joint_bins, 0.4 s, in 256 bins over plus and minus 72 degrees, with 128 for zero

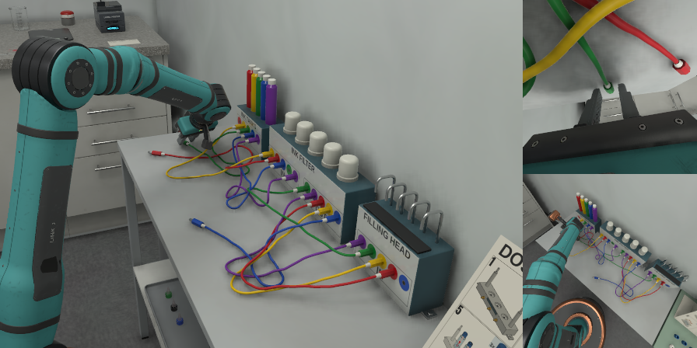R joints -43 14 104 50 55 -94, 526 616 23, -22 64 -73, -95 -33 0, 29. Camera 240 -906 710, 29 84 -46, 95 -32 2

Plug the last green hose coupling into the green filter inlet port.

128 128 128 128 128 128 66
